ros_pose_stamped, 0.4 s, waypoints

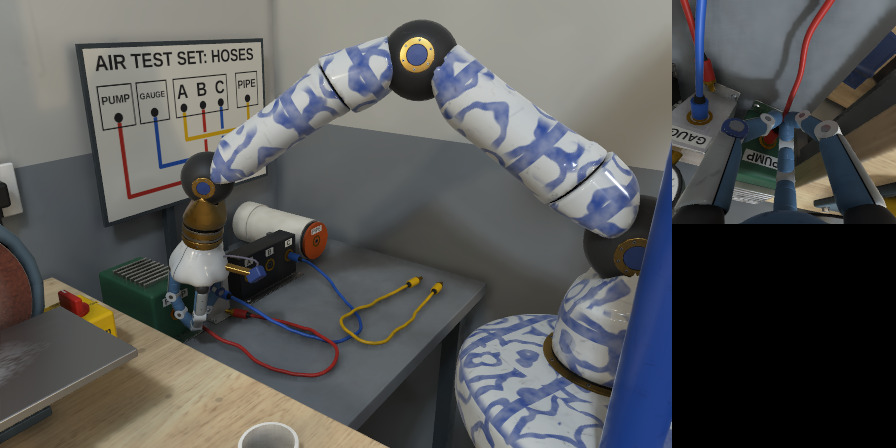R 496 421 53, 20 11 -97, -37 93 3, 0, tips 0 -11 147, 7 5 147, -2 5 146. Base. Camera -265 607 506, 80 -48 -36, -51 -86 1
pose: {position: {x: 0.4958, y: 0.4210, z: 0.0527}, orientation: {x: -0.185, y: 0.976, z: 0.034, w: 0.108}}
gripper: {position: 0.0002}
thumb: {thumb_x: 0.0000, thumb_y: -0.0110, thumb_z: 0.1470}
index: {index_x: 0.0069, index_y: 0.0046, index_z: 0.1470}
middle: {middle_x: -0.0019, middle_y: 0.0046, middle_z: 0.1461}
base: {forward: 0.0000, left: 0.0000, turn_left: 0.000}

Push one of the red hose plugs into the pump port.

pose: {position: {x: 0.4966, y: 0.4211, z: 0.0530}, orientation: {x: -0.185, y: 0.976, z: 0.037, w: 0.106}}
gripper: {position: 0.0526}
thumb: {thumb_x: 0.0000, thumb_y: 0.0249, thumb_z: 0.1192}
index: {index_x: -0.0332, index_y: -0.0191, index_z: 0.1021}
middle: {middle_x: 0.0344, middle_y: -0.0197, middle_z: 0.1016}
base: {forward: -0.0001, left: 0.0000, turn_left: 0.000}
